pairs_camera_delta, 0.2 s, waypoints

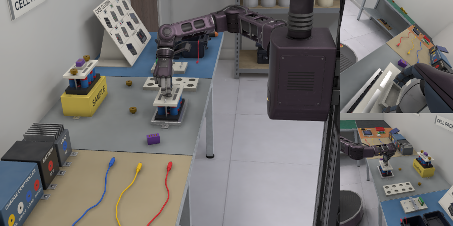R -4 -79 1644, 8 88 46, -18 47 -87, 44, tips 12 9 104, 19 66 105, 5 66 105, -9 36 47, -19 35 43. Base. Camera 1562, -5 -89 -46

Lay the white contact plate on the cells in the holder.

position x=+0 y=+2 z=+1 grip=-15 thumb thumb_x=+0 thumb_y=+16 thumb_z=-2 index index_x=+0 index_y=-9 index_z=-1 middle middle_x=+0 middle_y=-8 middle_z=-1 ring ring_x=+0 ring_y=+0 ring_z=+0 little little_x=+0 little_y=+0 little_z=+0 | base forward=+0 left=+0 turn_left=+0.0
